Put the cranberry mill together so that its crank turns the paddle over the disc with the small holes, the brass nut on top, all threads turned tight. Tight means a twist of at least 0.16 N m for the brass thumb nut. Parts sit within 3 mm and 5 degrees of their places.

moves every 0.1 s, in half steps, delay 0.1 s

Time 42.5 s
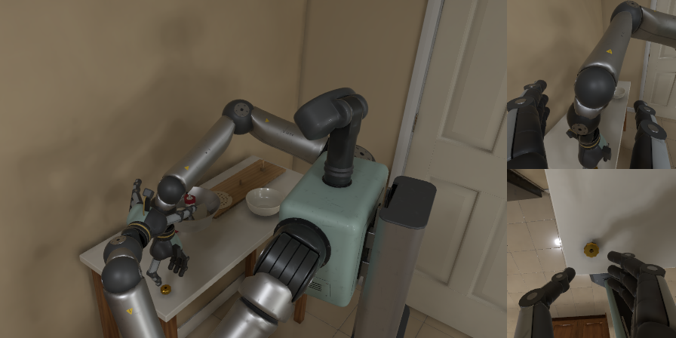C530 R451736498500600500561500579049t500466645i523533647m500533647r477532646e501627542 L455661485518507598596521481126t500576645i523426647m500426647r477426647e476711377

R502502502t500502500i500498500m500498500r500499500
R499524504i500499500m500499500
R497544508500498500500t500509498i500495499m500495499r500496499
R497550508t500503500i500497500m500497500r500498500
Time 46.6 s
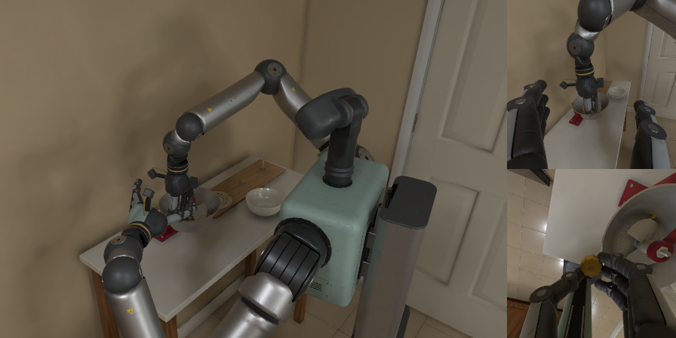C530 R457700529498600503521497598020t500481644i523518646m500519647r477511644e522603562 L455661485518507598596521481126t500576645i523426647m500426647r477426647e476711377

R526480594502482500500e544484536
R524490594502484500500e534500540
R521504577502486500500e521516542
R515514553502490498500e509518530
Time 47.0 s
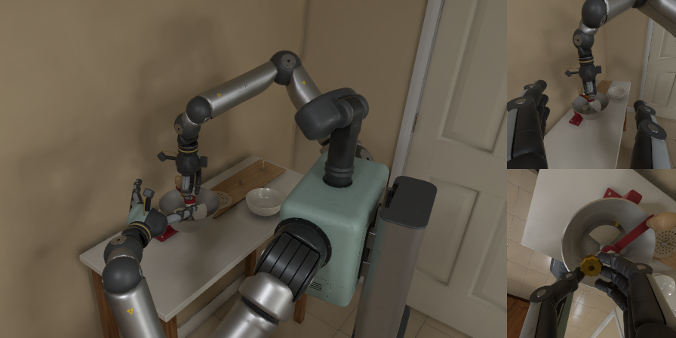C530 R462695552498600504506496600020t500481644i523518646m500519647r477511644e534601573 L455661485518507598596521481126t500576645i523426647m500426647r477426647e476711377

R509510528
hold
hold
hold
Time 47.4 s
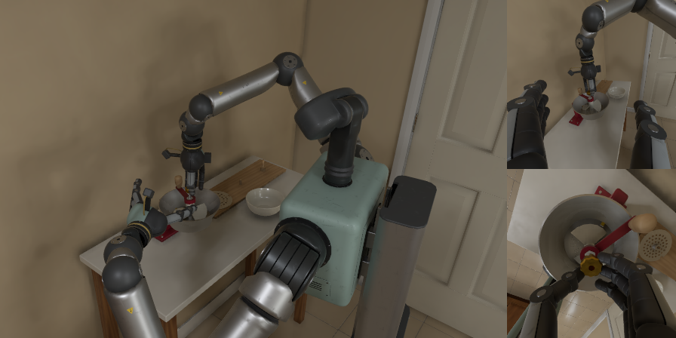C530 R463698557499600504502496600020t500481644i523518646m500519647r477511644e534602575 L455661485518507598596521481126t500576645i523426647m500426647r477426647e476711377

R500502500
R498508502498500500500
R500512500
R502514500
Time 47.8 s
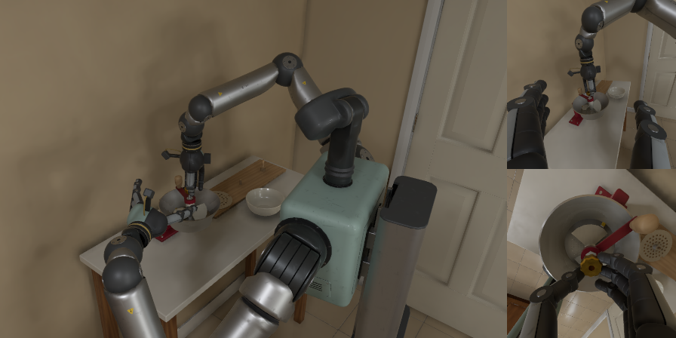C530 R463698557499600504502496600020t500481644i523518646m500519647r477511644e534602575 L455661485518507598596521481126t500576645i523426647m500426647r477426647e476711377

R504514501
R504512501e492516509
R504508501
hold
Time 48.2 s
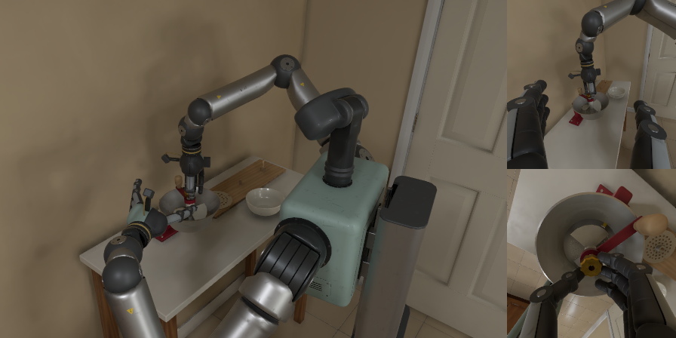C530 R463702557499600504502496600020t500481644i523518646m500519647r477511644e533604576 L455661485518507598596521481126t500576645i523426647m500426647r477426647e476711377

hold
R502500498
R502500498500508500500
R501500494500550500500
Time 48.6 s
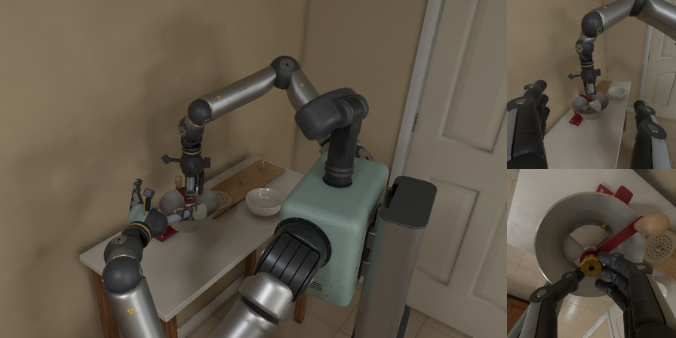C530 R463702557499600504505496600020t500482644i523518646m500519647r477511644e532605577 L455661485518507598596521481126t500576645i523426647m500426647r477426647e476711377

R499500492500594500500
R495500491500614500500
R493500493500618500500
R493500495500618500500e479512490
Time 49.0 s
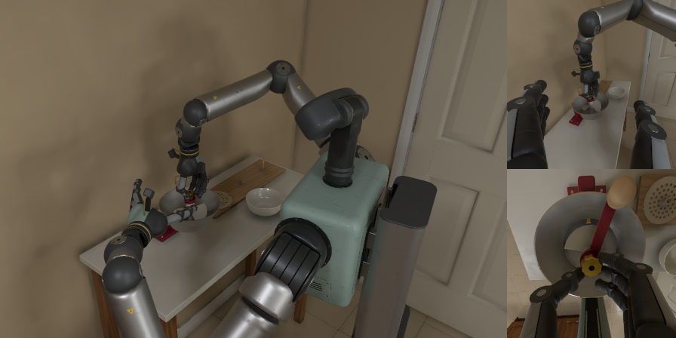C530 R462702555502600504574496567020t500482644i523518646m500519646r477511644e528610578 L455661485518507598596521481126t500576645i523426647m500426647r477426647e476711377

R492500497500618500500e482506487
R492500499500620500500e486502487
R491500503500620500500e487508494
R493500505500618500500e489508496
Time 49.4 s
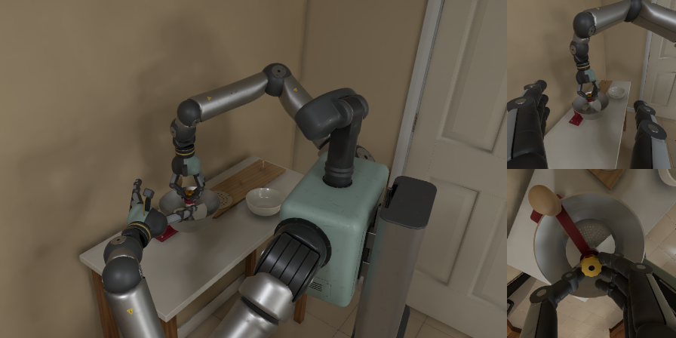C530 R459702555504600502600496495020t500482644i523518646m500519646r477511644e527610576 L455661485518507598596521481126t500576645i523426647m500426647r477426647e476711377

R495500507502618500500
R496500510502618500500e495508503
R498500512500618500500e501508508
R500500512500618500500e504508511
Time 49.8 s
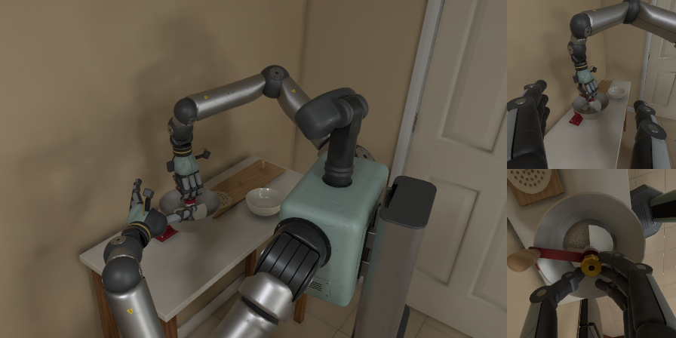C530 R457702556504600498549497413020t500482644i523518646m500519646r477511644e526613577 L455661485518507598596521481126t500576645i523426647m500426647r477426647e476711377

R504500513500618500500e506510513
R506500511500616500500e507518519
R508500512500614500500e509512518
R510500510500616500500e511508516
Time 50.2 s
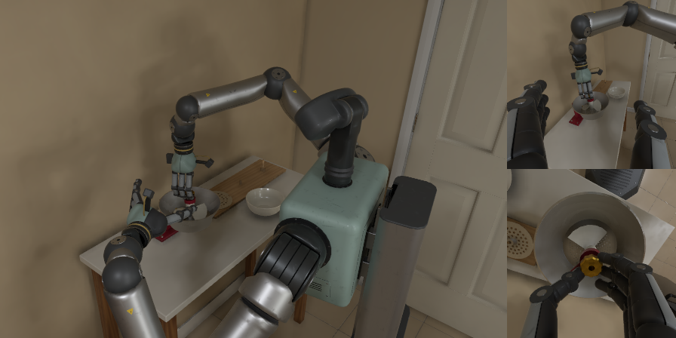C530 R457702558502600496473497404020t500482644i523518646m500519646r477511644e527614580 L455661485518507598596521481126t500576645i523426647m500426647r477426647e476711377

R513500508502616500500e511514520
R513500506500614500500e509512518
R515502505500614500500e510504512
R516500501500612500500e508504510
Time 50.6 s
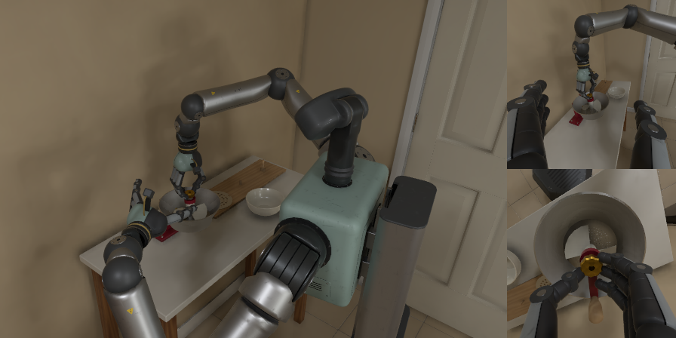C530 R459702560498600497409497458020t500482644i523518646m500519646r477511644e530616584 L455661485518507598596521481126t500576645i523426647m500426647r477426647e476711377

R514500498500610500500t500510497m500489497e506498503
R513500498500578500500e502494498
R509500497500532500500e498498498
Re494504499
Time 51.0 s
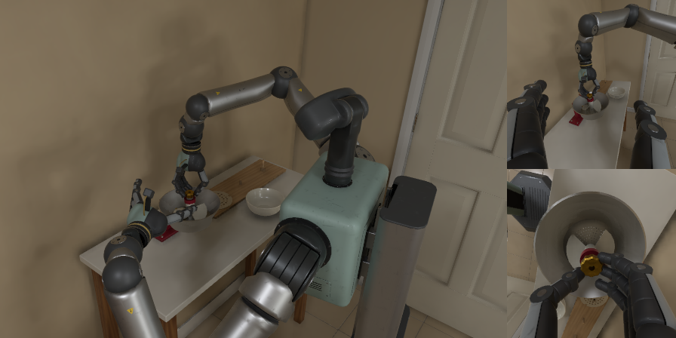C530 R461702560497600499403497524020t500482644i523518646m500520647r477511644e532615586 L455661485518507598596521481126t500576645i523426647m500426647r477426647e476711377

hold
R504502501t500508498i500492498m500490497
Rt500503499i500496499m500495499
R504502499500496500500t500500499i500501500m500501500e495492491
Rt500499500r500501500
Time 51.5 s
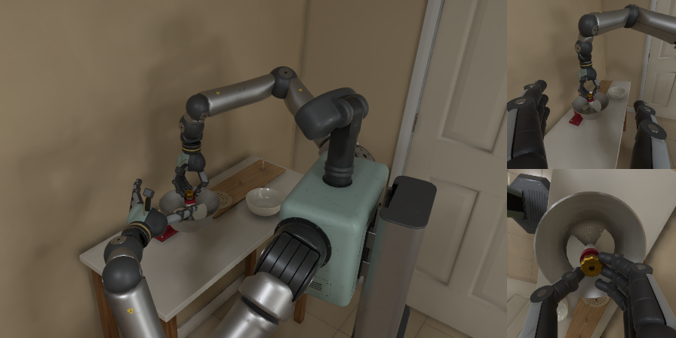C530 R461702560497600499403497525020t500482644i523518646m500520647r477511644e532616586 L455661485518507598596521481126t500576645i523426647m500426647r477426647e476711377

R504500499500496500500m500501500
R500500498502480500500t500499500i500500499r500502500e494490487
R498498498502458498500t500498500i500501500m500501500r500503500
R497496495502432498500t500493500i500505500m500505500r500508501
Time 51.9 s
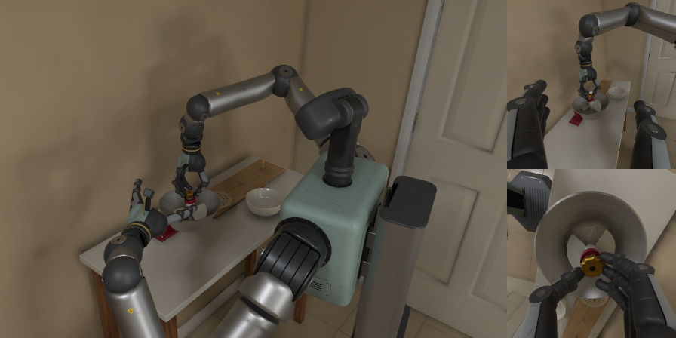C530 R461702560497600499401497513024t500480644i523521646m500522647r477513644e532613583 L455661485518507598596521481126t500576645i523426647m500426647r477426647e476711377

R495496495502408500500t500489500i500509500m500508499r500512502
R497496493502394500500t500492500i500507500r500512502
R499496494502390500500i500503500m500502499
R501498494502390500500e495476473
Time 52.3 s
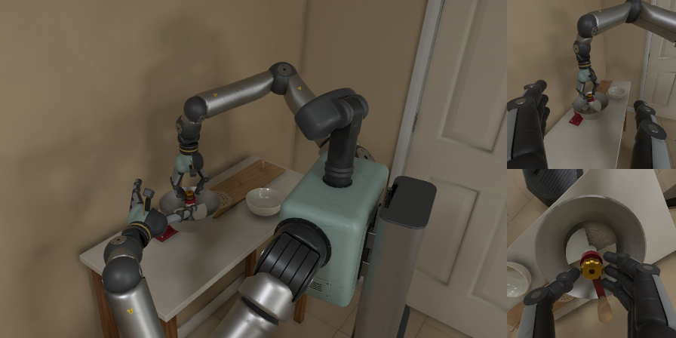C530 R460702559498600499410498455039t500472644i523528646m500529646r477523646e531610581 L455661485518507598596521481126t500576645i523426647m500426647r477426647e476711377

R503498494502390498500m500499500r500503500
R505496495502390498500e493496491
R507496497502392500500
R506500501500392500500e495506503
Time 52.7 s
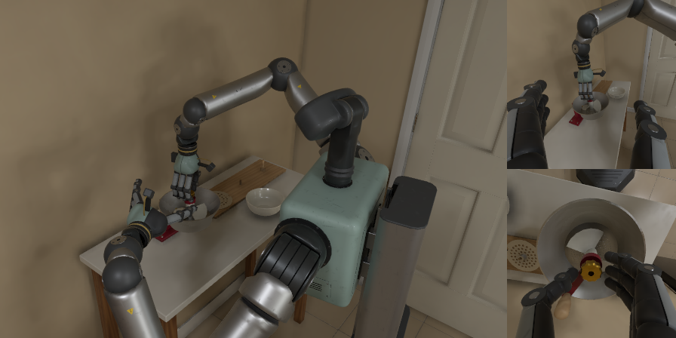C530 R460702557500600500473500404040t500471644i523528646m500528646r477528646e531607577 L455661485518507598596521481126t500576645i523426647m500426647r477426647e476711377

R504498501500390500500
R504498503500390500500e496504499
R504498501502390500500
R504500501500392500500e496504499
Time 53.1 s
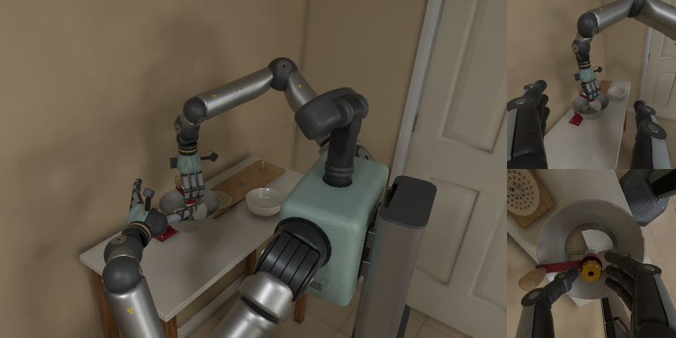C530 R460702557500600500562500421040t500471644i523528646m500528646r477528646e531606576 L455661485518507598596521481126t500576645i523426647m500426647r477426647e476711377

R504498501500390500500e496504501
R504500503500392502500e498504502
R502498500500390502500e498500498
R502498500500390500500e496502497
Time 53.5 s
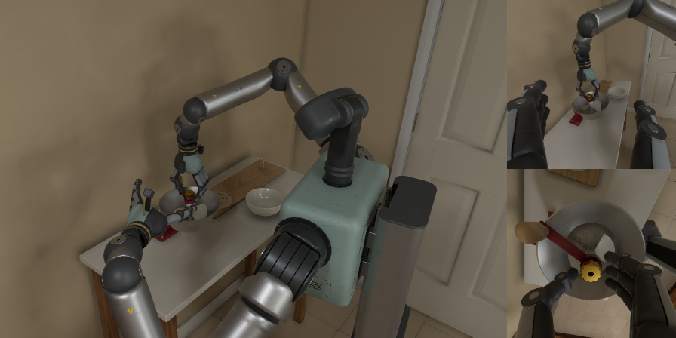C530 R460702557500600500598500482040t500470644i523528646m500528646r477528646e531607577 L455661485518507598596521481126t500576645i523426647m500426647r477426647e476711377

R502498500502390500500e494504499
R504500501500392500500
R504500501500392500500e498502500
R504498501500392502500
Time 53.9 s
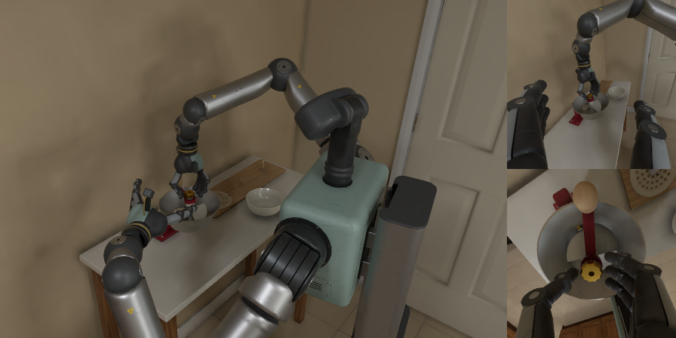C530 R460702557500600500579500561040t500470644i523528646m500528646r477528646e531606576 L455661485518507598596521481126t500576645i523426647m500426647r477426647e476711377

R502498502500390500500e496506501
R502498500500390500500
R502500500500392500500
R504498501500424500500
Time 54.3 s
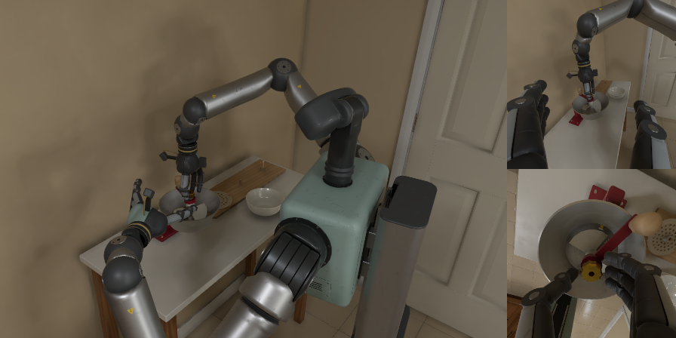C530 R460702557500600500509500600040t500470644i523528646m500528646r477528646e531606576 L455661485518507598596521481126t500576645i523426647m500426647r477426647e476711377

R502496500500468502500
R502498500
hold
hold
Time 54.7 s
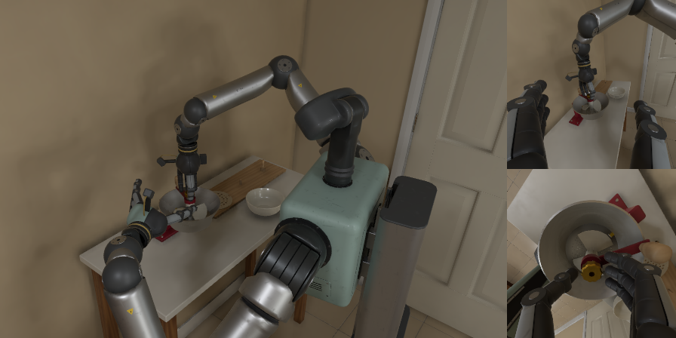C530 R460702557500600500474500597040t500470644i523528646m500528646r477528646e531604575 L455661485518507598596521481126t500576645i523426647m500426647r477426647e476711377

R504500501t500503500i500496500m500497500r500497500
R506500499t500506500i500493500m500493500r500493500
R506500499502498500500t500510500i500490500m500490500r500490500
Ri500495500m500494500r500496500
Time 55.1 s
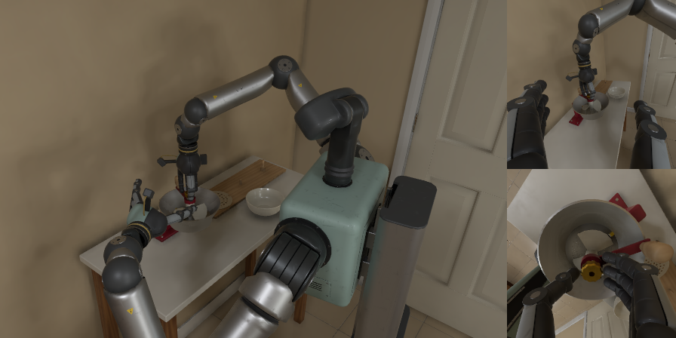C530 R460702557500600500474500597033t500474644i523523647m500524646r477524646e531604575 L455661485518507598596521481126t500576645i523426647m500426647r477426647e476711377

R502498500500500500500t500504500i500495500m500501500r500496500
R502498500500502500500t500501500i500499500m500498500r500499500
R502500502500536500500t500509497i500495499m500493498r500495499
R502500502500584500500t500518493i500492497m500488497r500492497
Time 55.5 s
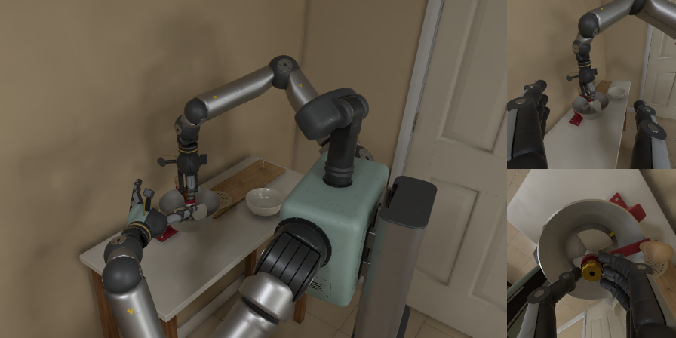C530 R460702557500600501478499597029t500477645i523518646m500524647r477520646e531604575 L455661485518507598596521481126t500576645i523426647m500426647r477426647e476711377

R502500502500610500500t500522491i500490496m500486496r500490497
R502500502500618500500
R503498505500618500500i500495499m500484496r500495499
R503498507500620500500t500518493m500483495
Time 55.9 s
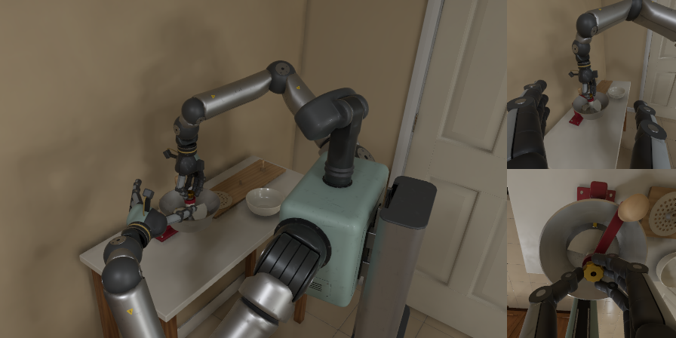C530 R460702557500600501564499577025t500481644i523509643m500524647r477510643e529610579 L455661484518507598596521481126t500576645i523426647m500426647r477426647e476711377

R505500507502620500500t500516494i500499500m500484495r500499500e495514507
R505500507502618500500t500514495r500501501e498502500
R507498505500618500500t500512496i500502501m500485496r500502501e498502498
R507500505500618500500t500511496m500486496r500502501e498504500
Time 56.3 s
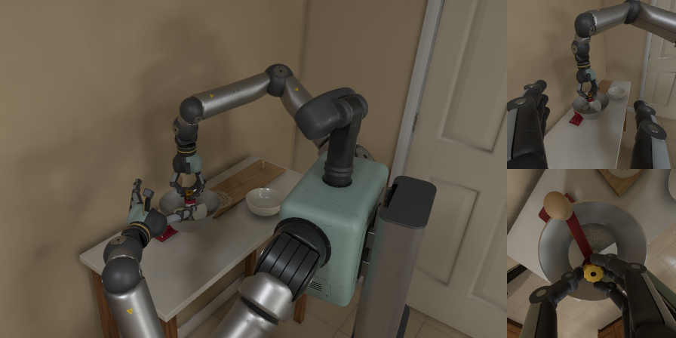C530 R459702557501600501600499508025t500481644i523508643m500523647r477509644e529612580 L455661485518507598596521481126t500576645i523426647m500426647r477426647e476711377

R507500505500620500500t500511496i500503501m500487497r500502501e498502500
R508500503502618500500t500510497m500488497r500502501e498502500
R508500503502620500500t500509497i500502501e496502499
R508500503500620500500r500502500e498502500
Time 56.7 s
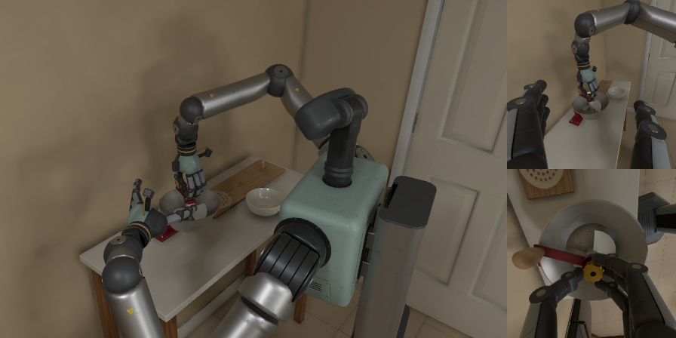C530 R459702558501600501560500420026t500480645i523511644m500523647r477511645e529612580 L455661485518507598596521481126t500576645i523426647m500426647r477426647e476711377

R508500501500620500500m500489497e498504500
R508500501500618500500t500509497e498504500
R506500501500618500500e498502502
R506500501500616500500m500488497r500499500e498502502
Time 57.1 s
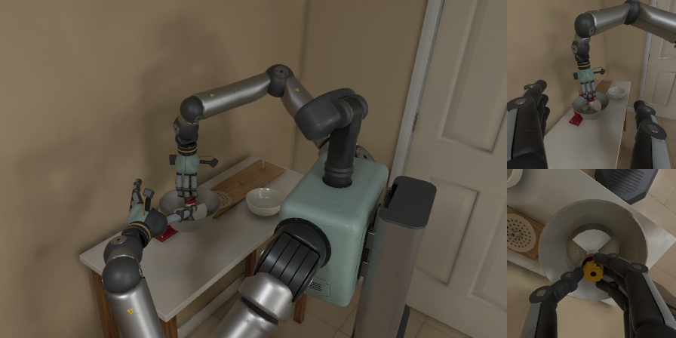C530 R460702558501600500485501401026t500480644i523511645m500524647r477513645e529613580 L455661485518507598596521481126t500576645i523426647m500426647r477426647e476711377

R506500499500616500500e498504502
R504500499502614500500e498504500
R504500501502614500500e498504500
R504500499500614500500e498500498
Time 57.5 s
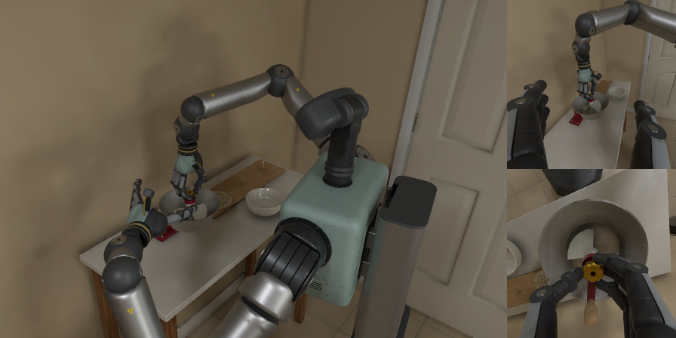C530 R460702558501600500409501458026t500480644i523511645m500524647r477512645e529613581 L455661485518507598596521481126t500576645i523426647m500426647r477426647e476711377

R502500500500612500500
R502500500500612500500e496506501
R502500500500592500500r500501500e498498498
R502500500502548500500
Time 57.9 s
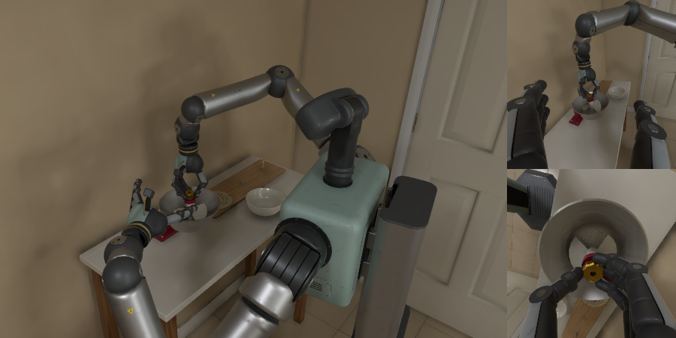C530 R461702557501600500406501534026t500480645i523511645m500523647r477512645e529613581 L455661485518507598596521481126t500576645i523426647m500426647r477426647e476711377

hold
hold
R502500502500498502500t500507498m500490498
R502500502498496502500t500503499m500496499
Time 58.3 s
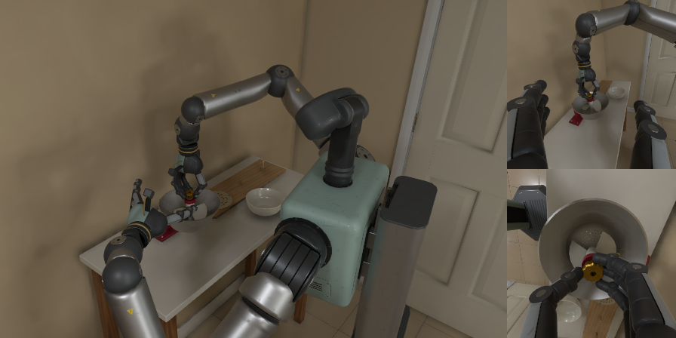C530 R461702557501600500408501540026t500480645i523511645m500523647r477513645e529613581 L455661485518507598596521481126t500576645i523426647m500426647r477426647e476711377

Rt500499500m500501500
R502500502500494500500i500501500r500501500
R502500502500476500500i500502500m500501500
R502498502500452500500t500499500m500501500r500502500
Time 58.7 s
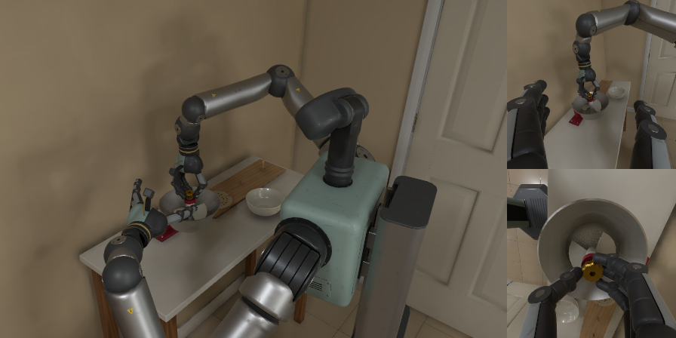C530 R460702557500600500406500534029t500478645i523512645m500524647r477513645e530613581 L455661485518507598596521481126t500576645i523426647m500426647r477426647e476711377

R502498502502422500500t500498500i500503500m500503500r500503500e500482486
R502498500500398502500t500494500i500509501m500506500r500509501
R502498498500390500500t500491499i500513501r500512501e501478480
R504498501500388500500t500494499i500512501m500503499r500511501
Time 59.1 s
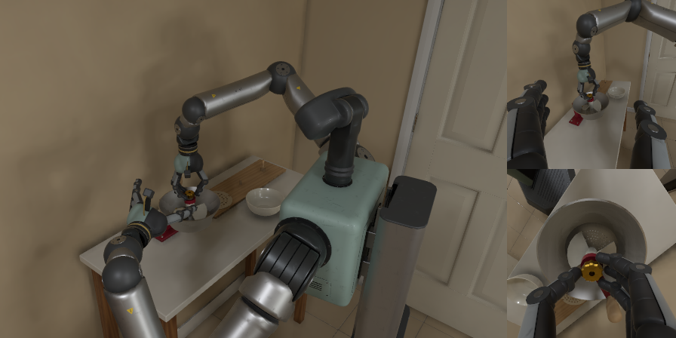C530 R460702558500600500407500463039t500473645i523520646m500529647r477521645e530609578 L455661485518507598596521481126t500576645i523426647m500426647r477426647e476711377

R502498500500386500500t500497500m500500499r500507501e500492490
R502498500500386502500m500498500
R502498500500386502500m500498500e496502499
R504498501502388500500
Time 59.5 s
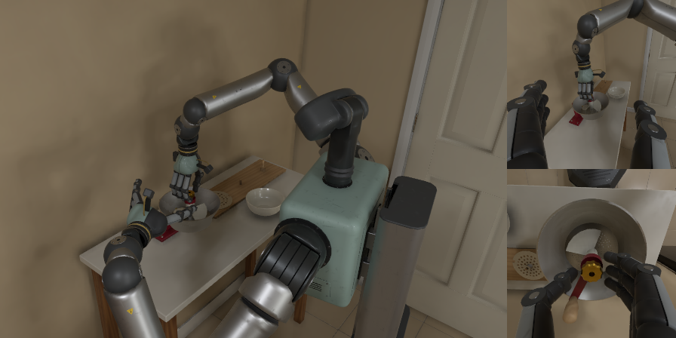C530 R460702558500600500459500409042t500470645i523527646m500529647r477527646e531607577 L455661485518507598596521481126t500576645i523426647m500426647r477426647e476711377

R504500501502388500500e494502499
R504498501500388500500e495508503
R504500501500386500500
R504500501500386500500r500501500e496504499
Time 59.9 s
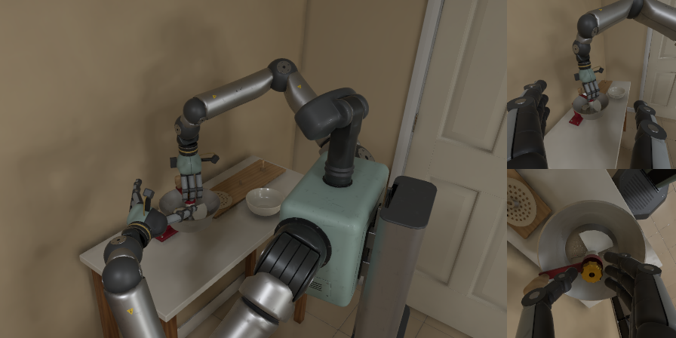C530 R460702558500600500541500409041t500470645i523527646m500528647r477527646e531607577 L455661485518507598596521481126t500576645i523426647m500426647r477426647e476711377

R504498501500386500500
R504498503500388500500e496504499
R502498500500386500500
R502500500500386500500e496504501
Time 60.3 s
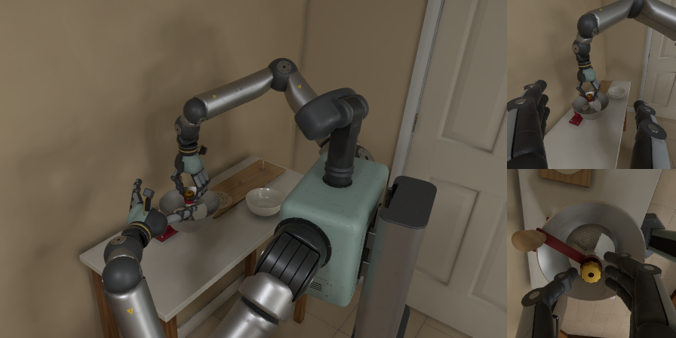C530 R460702558500600500596500472041t500470645i523527646m500528647r477528646e531607577 L455661485518507598596521481126t500576645i523426647m500426647r477426647e476711377

R502498500500386502500e497506504
R504498503500388500500e498504502
R504498503502388500500e496500497
R502498500500386500500e497500495
